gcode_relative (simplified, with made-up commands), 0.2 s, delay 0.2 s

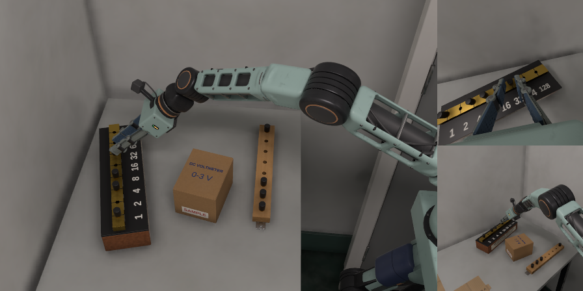R 822 -208 927, 71 4 -70, 5 -100 0, 26. Base. Camera 472 706 1907, 7 -69 -72, -99 -10 0

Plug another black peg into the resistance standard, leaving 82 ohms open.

G91 G1 X-38.2 Y-16.2 Z9.6 A-0.1 B-0.2 C-1.1 S25.9
